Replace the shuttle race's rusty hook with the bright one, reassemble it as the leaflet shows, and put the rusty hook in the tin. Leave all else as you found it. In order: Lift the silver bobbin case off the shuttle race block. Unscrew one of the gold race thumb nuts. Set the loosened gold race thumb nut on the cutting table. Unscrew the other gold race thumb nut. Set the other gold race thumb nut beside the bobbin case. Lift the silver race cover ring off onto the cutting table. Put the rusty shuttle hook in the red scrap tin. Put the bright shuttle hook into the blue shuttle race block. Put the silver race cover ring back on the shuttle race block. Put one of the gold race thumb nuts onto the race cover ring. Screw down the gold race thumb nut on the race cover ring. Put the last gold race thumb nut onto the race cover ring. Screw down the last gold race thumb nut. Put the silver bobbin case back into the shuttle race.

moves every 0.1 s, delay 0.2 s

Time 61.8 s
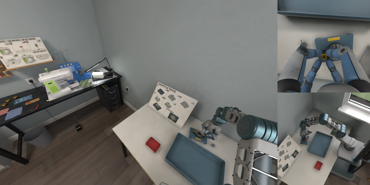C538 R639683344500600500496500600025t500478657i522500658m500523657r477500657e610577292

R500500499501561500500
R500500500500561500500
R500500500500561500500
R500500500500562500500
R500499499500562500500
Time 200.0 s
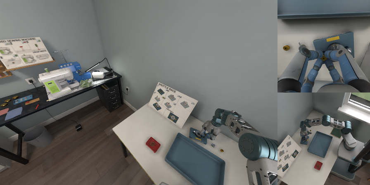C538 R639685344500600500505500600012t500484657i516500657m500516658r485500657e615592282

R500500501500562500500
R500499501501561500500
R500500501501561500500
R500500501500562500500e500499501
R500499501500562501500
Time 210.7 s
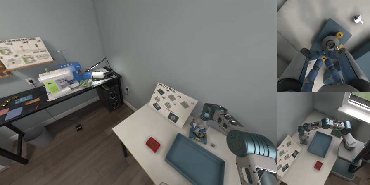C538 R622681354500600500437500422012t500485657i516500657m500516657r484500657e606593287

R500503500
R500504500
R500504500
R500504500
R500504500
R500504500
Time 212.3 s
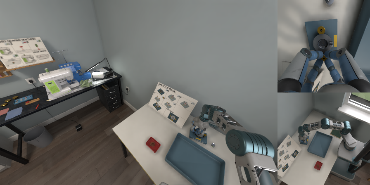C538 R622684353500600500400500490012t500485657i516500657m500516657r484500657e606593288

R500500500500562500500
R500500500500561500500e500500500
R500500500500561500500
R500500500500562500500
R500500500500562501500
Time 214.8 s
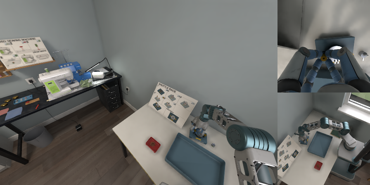C538 R622684354500600500521500402022t500480657i520500658m500521657r479500658e606588290

hold
R500497500500475500500
R500495500500450500500
R500496500500439500500e500502496
R500499500500439500500e501506498
R500500499500439500500
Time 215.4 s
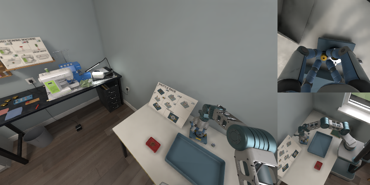C538 R622683354500600500553500415026t500477657i523500658m500522657r477500658e606588290

R500500500500438500500
R500500500500438500500
R500500500500439500500e500503497
R500500500500439500500
R500500500500438500500
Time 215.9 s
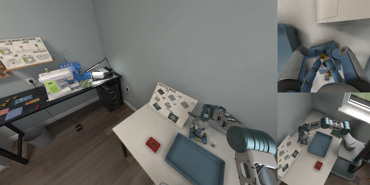C538 R622683354500600500599500511026t500477657i523500658m500522657r477500658e606589289

R500500501500438500500e500502498
R500500500500439500500
R500500499500439500500
R500500500500439500500e501504500
R500500500500438499500
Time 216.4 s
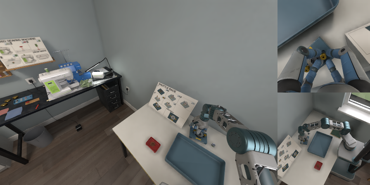C538 R622683354500600500533500594026t500477657i523500658m500522657r477500658e606590288

R500500500500438499500
R500500500500439500500e500503498
R500500500500439500500
R501500499500439500500
R500499500500438499500
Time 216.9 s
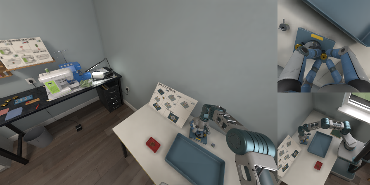C538 R622683354500600500429500571026t500477657i523500658m500522657r477500658e606592288

R500501500500438499500e499504499
R499502500500439500500
R500503500500439500500
R500503501500443500500t500505500i495500500m500496500r505500500
R500502500500463500500e500503498
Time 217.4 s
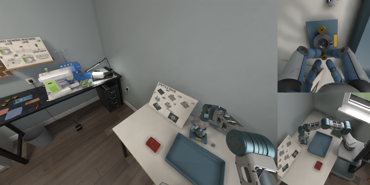C538 R622683354500600500406500467026t500477657i523500658m500522657r477500658e606593288

Rt500505500i495500500m500496500r505500500
Rt500505500i494500500m500496500r505500500
R500500500t500505500i494500500m500496500r505500500
R500500500500500500500t500501500i499500500m500501500r503500500
Rt500504497i493500495m500493496r507500496
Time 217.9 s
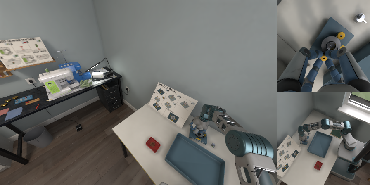C538 R622684354500600500437500422016t500483658i517500658m500518657r482500658e606594288

Rt500508495i486500492m500486493r514500492
R500500500500504500500t500512493i481500489m500481490r519500489
R500499500500525500500t500508496i487500493m500488494r512500493
R500499500500548500500
R500499500500559500500i486500493m500488494r513500493e500498501
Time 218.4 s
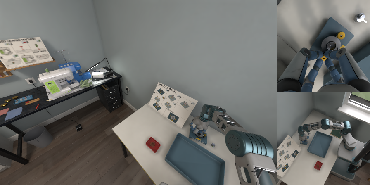C538 R622684354500600500436500423013t500485657i516500657m500516657r484500657e606594288

R500499500500561500500t500509496i485500492m500486493r515500492
R500499500500562500500t500510495i483500491m500484492r517500491e500500500
R500499500500562500500i482500490m500483491
R500499500500561500500
R500499501500561500500e500499501
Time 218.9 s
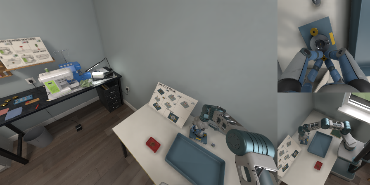C538 R622684353500600500401500513013t500485657i516500657m500516657r484500657e606593288

R500499501500562500500
R500499501500562500500
R500499501500562500500
R500499501500561500500e500499501
R500499501500561500500
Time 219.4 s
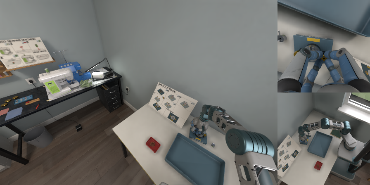C538 R622685354500600500469500595012t500485657i516500657m500516657r484500657e606592289

R500499501501562500500
R501499501501562500500e501499500
R501499500501561500500
R501499500500561500500
R501499500500562500500
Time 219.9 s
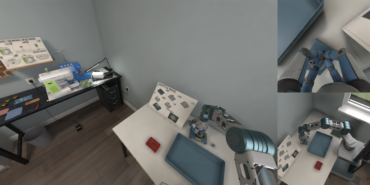C538 R622685353500600500572500569012t500485657i515500657m500516657r484500657e606591289

R501499500500562500500e500498499
R501499500501562500500
R501499500500562500500
R500499500500562500500
R500499500500561500500e500499500
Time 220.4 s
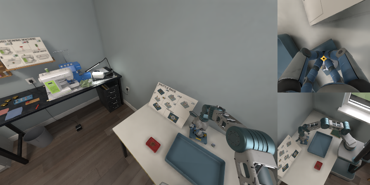C538 R622684354500600500594500465012t500485657i515500657m500516657r484500657e606590290

R500499500500557500500t500508496i487500493m500488494r513500493
R500499500500537500500t500503499i495500498m500496498r505500498
Rt500499500i501500500m500501500r499500500
Rt500497500i503500500m500503500r497500500
Rt500495500i505500500m500504500r495500500
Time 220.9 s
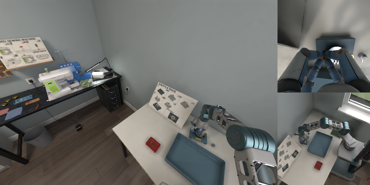C538 R622684354500600500523500403013t500485657i516500657m500517657r484500657e606588290

R500500500500500500500
hold
Rt500498500i502500500
Rm500501500r499500500
Ri501500500
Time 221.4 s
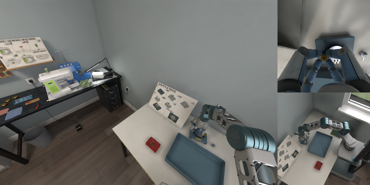C538 R622684354500600500521500402024t500479657i521500657m500521657r478500658e606588290

Rt500499500i501500500
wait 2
R500497500500475500500
R500495500500450500500
R500496500500439500500e500502497
R500498500500439500500e500503497
R501500499500439500500
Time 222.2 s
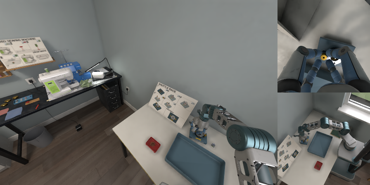C538 R622683354500600500562500422025t500477657i522500657m500522657r478500658e606588290

R500500500500438500500
R500500500500438500500e501505499
R500500500500439500500
R500500500500439500500
R499500500500438500500
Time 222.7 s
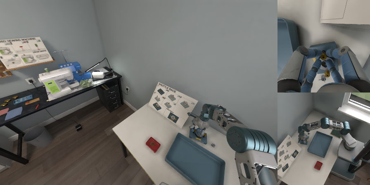C538 R622683353500600500597500522025t500477657i522500657m500522657r478500658e606590289

R500500500500438500500e500503497
R501500500500439500500
R501500500500439500500
R499500500500439500500e500502498
R499500500500439500500
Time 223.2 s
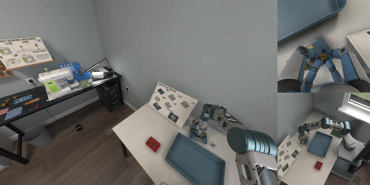C538 R622682354500600500522500597025t500477657i522500657m500522657r478500658e606590288

R500500500500438499500
R500500500500438499500e499502498
R500500500500438500500
R501500500500439500500
R500501500500439499500e499505499
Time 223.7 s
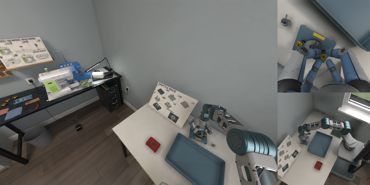C538 R622683353500600500422500562025t500477657i522500657m500522657r478500658e606592288

R499501500500439499500
R500502499500439500500
R500503500500438500500
R500503500500442500500t500504500i495500500m500496500r505500500
R500501500500463500500
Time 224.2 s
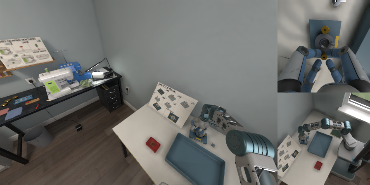C538 R622684354500600500410500457025t500477657i522500657m500522657r478500658e606593288

Rt500504500i495500500m500496500r505500500e500503498
Rt500505500i495500500m500496500r505500500
Ri495500500m500496500r506500500
R500500500t500505500i500500499m500498500r501500499
R500500500500500500500t500502499i495500497m500497498r505500497
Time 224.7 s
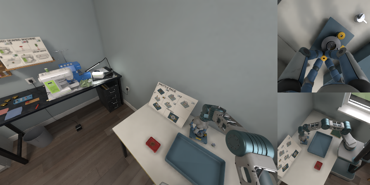C538 R622683354500600500437500422016t500483657i517500658m500518657r483500658e606594288

Rt500506497i488500494m500489495r512500494
Rt500510494i481500490m500483490r518500490
Rt500511494i480500490m500481490r520500490
R500500500500504500500i481500490m500482490
R500500500500525500500
R500500500500548500500
R500500500500559500500e500498500
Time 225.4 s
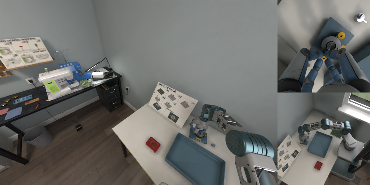C538 R622684354500600500436500424012t500485657i516500657m500516657r485500658e606594288

R500500500500561500500
R499500500500561500500e499499499
R499500500500562500500
R499500500500562500500
R500500501500561500500e500500503
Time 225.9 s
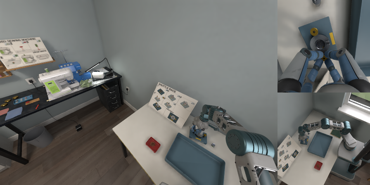C538 R622684354500600500401500513012t500485657i516500657m500516657r485500658e606593288

R500500501500561500500
R500500501500562500500
R500500501500562501500
R500500501500561501500e501499499
R500500501500561500500
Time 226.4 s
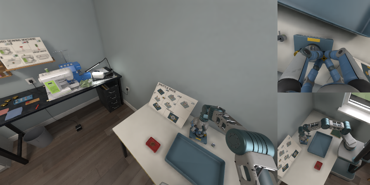C538 R622684354501600500469500595012t500485657i516500657m500516657r485500658e606592289

R500500501500562500500
R501500501500562500500e501500501
R501500501501561500500
R501500501501562500500
R501500501500562500500
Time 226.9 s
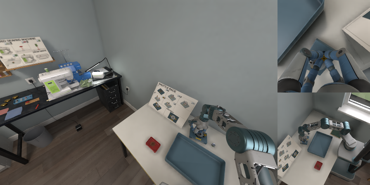C538 R622684353500600499572500569012t500485657i516500657m500516657r485500658e606591289

R501500501500562500500e500498501
R501500501501562500500
R501500500501561500500
R501500500500561500500e500498499
R501500500500562500500
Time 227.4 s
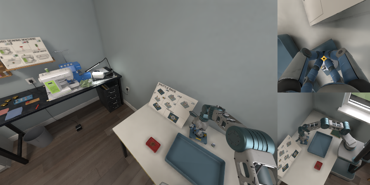C538 R622684354500600500594500465012t500485657i516500657m500516657r485500658e606590290

R501500500500558500500t500507496i486501493m500487493r515501492
R501500500500537500500t500502499i495500498m500495498r505500498
R500500500500514500500t500499500i501500500m500501500r499500500
Rt500497500i503500500m500503500r497500500
R500500500t500495500i505500500m500505500r495500500
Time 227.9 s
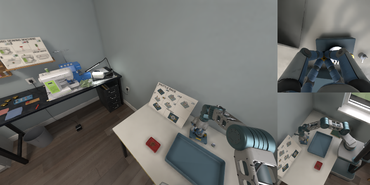C538 R622684354500600500523500403013t500485657i516500657m500517657r484500658e606588290

Rt500494500i506500500m500506500r493500499
Ri504500500m500504500r495500499
Rm500501500r498500499
hold
hold
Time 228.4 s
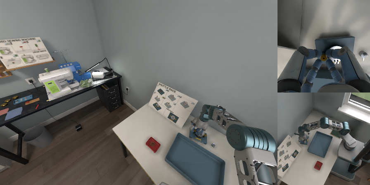C538 R622684354500600500521500402025t500478657i522500658m500523657r477500658e606588291

R500497500500475500500e500501497
R500495500500450500500
R500495500500439500500
R500498500500439500500e500502496
R500500500500439500500
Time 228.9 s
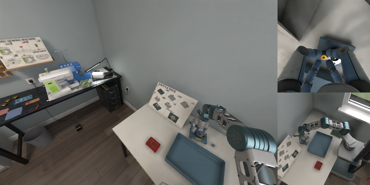C538 R622683354500600500562500422026t500478657i522500658m500522657r477500657e606588290

R500500499500438500500
R500500500500438500500e500503497
R500500500500439500500
R501500500500439500500
R500500501500438500500
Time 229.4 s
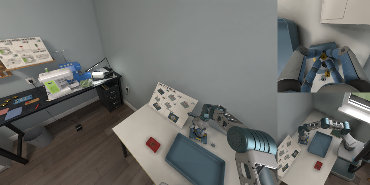C538 R622682353500600500597500522026t500478657i522500658m500522657r477500657e606589289

R500500500500438500500e501505499
R500500500500439500500
R500500499500439500500
R499500500500438500500
R499500500500438499500e499504500
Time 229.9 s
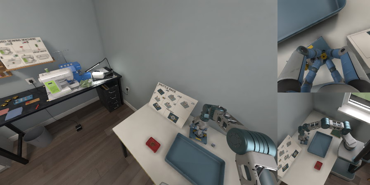C538 R622683354500600500522500597026t500478657i522500658m500522657r477500657e606591288

R500500500500439499500
R500500500500439500500
R500500500500439500500
R500500500500439500500e500503499
R500500500500438500500
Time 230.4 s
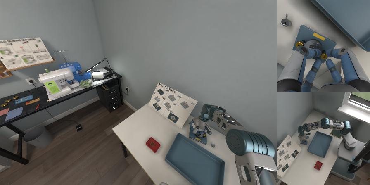C538 R622684354500600500422500562026t500478657i522500658m500522657r477500657e606593288

R500502500500438500500
R500502500500439499500e499505500
R500504499500439499500
R500503500500443500500t500504500i495500499m500496500r504500500
R500502500500463500500i495500499
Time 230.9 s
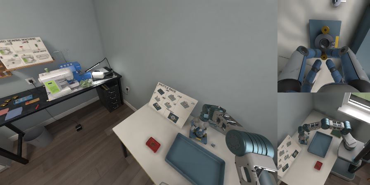C538 R622684354500600500410500456026t500478657i522500658m500522657r477500657e606594288

R500501500i495500500m500495500r504500500
Rt500504500i496500500m500495500r505500500
Rt500504500i496500500m500495500
R500500500500500500500t500504500i498500500m500501500r505500500
Rt500500499m500498499r501500500
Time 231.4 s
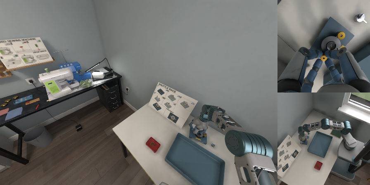C538 R622685354500600500437500422016t500482657i517500657m500518658r482500657e606594288

Rt500504497i492500496m500491495r507500496
Rt500508495i486500492m500484492r513500492
Rt500508496i487500493m500486493r512500493
R500499500500504500500t500507497
R500499500500525500500
R500499500500548500500e500500499
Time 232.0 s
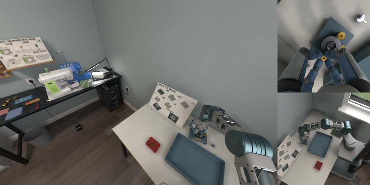C538 R622685353500600500437500423013t500484656i516500657m500516657r484500657e606594288

R500499500501559500500t500507497i487500494m500486494r512500494
R500499500500561500500t500509496i485500492m500485492r514500493
R500499500500562500500t500510495i484500491m500483491r516500491e500500501
R500500501500562500500i483500490m500482490r517500491
R500499500500561500500t500510495
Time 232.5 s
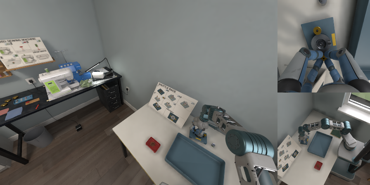C538 R622685353500600500400500502013t500484656i516500657m500516657r484500657e606593288

R500499501500561500500
R500499500500562500500e500500499
R500499500500562500500
R500499500500562500500
R500500500500561500500
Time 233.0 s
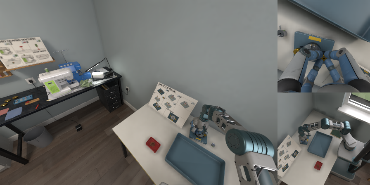C538 R622684353500600500458500591013t500484656i516500657m500516657r485500657e606593288

R500499500501561500500
R500499501500561500500e500500500
R500499501500562500500
R500499500500562500500
R500499500501562500500
